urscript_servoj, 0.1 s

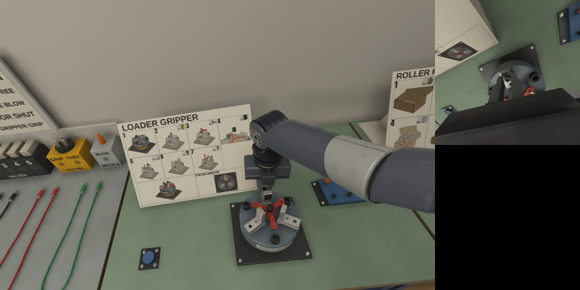R joints -29 40 70 0 71 -147, 511 248 134, 0 -1 -100, -8 -100 1, 17. Torso joints 524. Base. Camera 173 343 683, 69 4 -72, -4 -99 -10
servoj([-0.5037, 0.6902, 1.2240, -0.0040, 1.2322, -2.5611])
rq_move(216)
set_torso([0.524])
set_base([0.000, 0.000, 0.0000])

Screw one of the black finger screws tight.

servoj([-0.5051, 0.6903, 1.2231, -0.0066, 1.2346, -2.8075])
rq_move(255)
